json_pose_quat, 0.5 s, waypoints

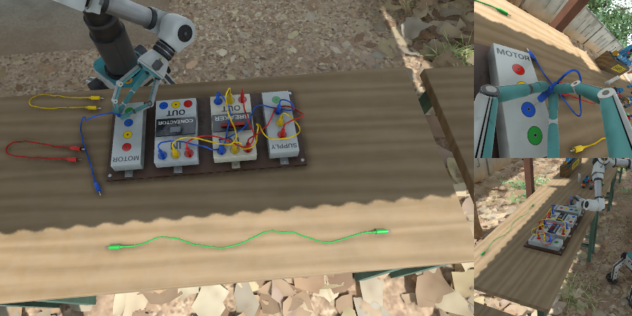R 628 -325 105, 2 -93 -36, -97 -10 21, 7, tips 0 -15 199, 6 4 198, -6 4 198. Base. Camera 1236 -495 876, -30 32 -90, 76 65 -2
{"arm": {"position": [0.628, -0.325, 0.105], "rotation": [0.439, 0.652, -0.506, 0.356], "gripper": 0.007, "thumb": [0.000, -0.015, 0.199], "index": [0.006, 0.004, 0.198], "middle": [-0.006, 0.004, 0.198]}, "base": [0.000, 0.000, 0.000]}

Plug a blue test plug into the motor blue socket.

{"arm": {"position": [0.628, -0.325, 0.099], "rotation": [0.440, 0.652, -0.504, 0.357], "gripper": 0.000, "thumb": [0.000, 0.000, 0.194], "index": [0.001, -0.006, 0.195], "middle": [-0.004, -0.003, 0.196]}}
